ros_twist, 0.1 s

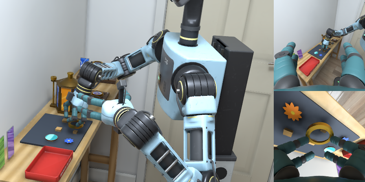R 440 -122 909, 32 10 -94, -31 95 -1, 43, tips 19 -29 113, 19 30 114, -19 19 107, -19 -19 107. L 344 267 1185, 33 -94 -11, -94 -33 -3, 112, tips 19 66 131, 19 -66 131, -19 -66 131, -19 66 131. Base. Camera 412 1252 1632, -15 -91 -38, -99 12 10

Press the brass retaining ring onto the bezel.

right_twist: {linear: {x: -0.068, y: -0.141, z: 0.154}, angular: {x: -0.01, y: -0.01, z: -0.55}}
right_gripper: {position: 0.028}
right_thumb: {thumb_x: 0.000, thumb_y: 0.000, thumb_z: 0.000}
right_index: {index_x: 0.000, index_y: 0.000, index_z: 0.000}
right_middle: {middle_x: 0.000, middle_y: 0.000, middle_z: 0.000}
right_ring: {ring_x: 0.000, ring_y: 0.000, ring_z: 0.000}
left_twist: {linear: {x: 0.000, y: 0.000, z: 0.000}, angular: {x: 0.00, y: 0.00, z: 0.00}}
left_gripper: {position: 0.112}
left_thumb: {thumb_x: 0.000, thumb_y: 0.000, thumb_z: 0.000}
left_index: {index_x: 0.000, index_y: 0.000, index_z: 0.000}
left_middle: {middle_x: 0.000, middle_y: 0.000, middle_z: 0.000}
left_ring: {ring_x: 0.000, ring_y: 0.000, ring_z: 0.000}
cmd_vel: {linear: {x: 0.000, y: 0.000}, angular: {z: 0.00}}
